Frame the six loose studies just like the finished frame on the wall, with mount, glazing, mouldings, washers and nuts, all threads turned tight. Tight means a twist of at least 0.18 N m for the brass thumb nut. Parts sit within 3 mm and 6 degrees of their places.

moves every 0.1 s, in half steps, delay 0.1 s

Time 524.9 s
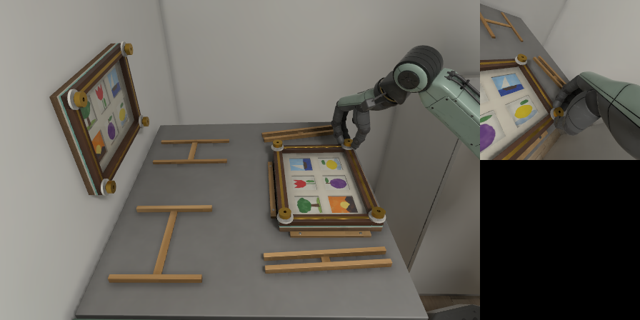C535 R565615436499600502459497591017t513537647i532571648m508575650r487552567e646599368

R500500500t501499500i500502500m500502500
Rt502494500i500507500m500507500r500499502
Rt505492501i500511501m500507500r500497507
Rt505494501i499509501r500497508
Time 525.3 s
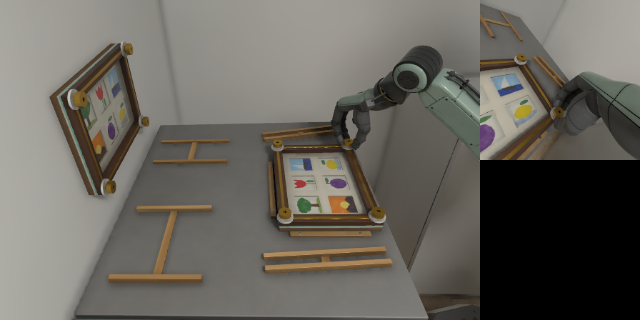C535 R565615436499600502460498591023t514535647i532574648m508578649r487552568e646599368

Rt504498501i499504501m500501501r500498508
Rr500499505
Rr500500503
Rr500500502
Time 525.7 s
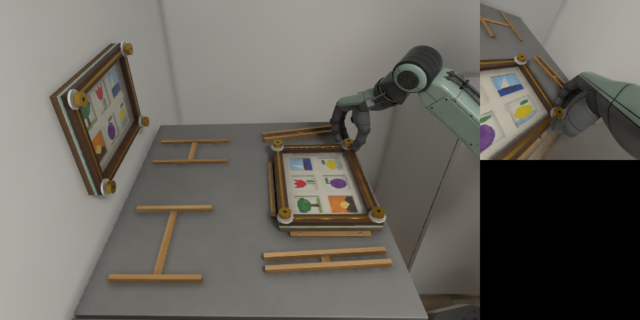C535 R565615436499600502460498591035t519529648i531583649m508583650r487548577e646599368

hold
hold
R498494499
R496486499500498500500
R477472502500492500500
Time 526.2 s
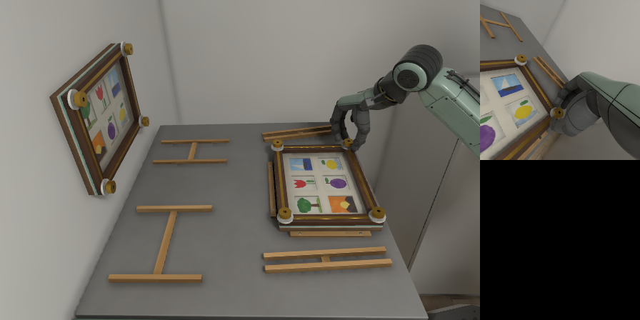C535 R565615436499600502459497591034t519529649i531582650m508583650r487548580e645599368

R455464503500484500500
R427468504500474500500
R407480505500466500500
R397490506500462500500
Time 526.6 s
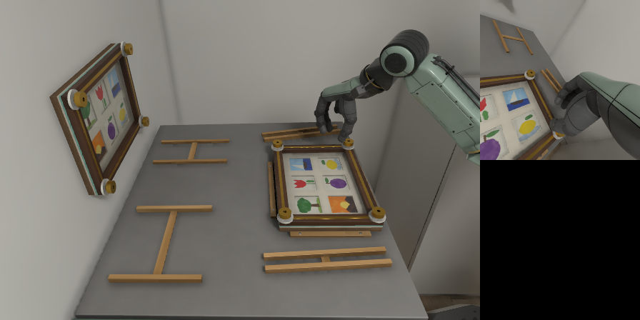C535 R552608437499600502446498584034t519529649i531582650m508583650r487548580e637597373

R393498505500462500500
R396504505501462503500
R400508505501464503500
R422512505501472503500
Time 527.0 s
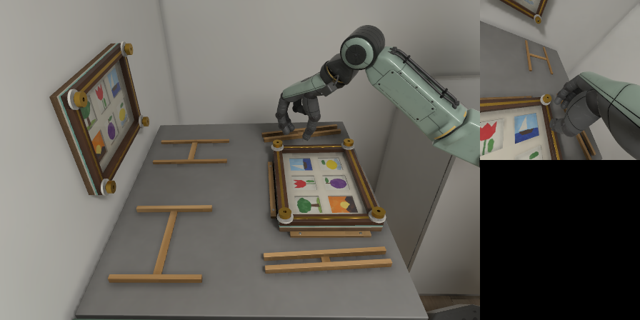C535 R529608438499600502424498565034t519529649i531582650m508583650r487548580e623591381

R447514503501480503500
R473510501501488503500
hold
hold
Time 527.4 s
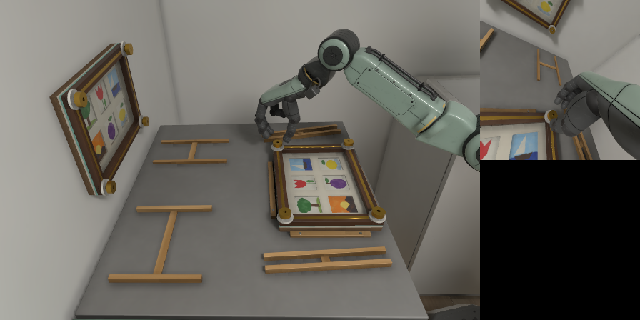C535 R519610439499600502416498554034t519529649i531582650m508583650r487548580e616586385

R501508498
R501514498499500502500
R502520497
R502522497
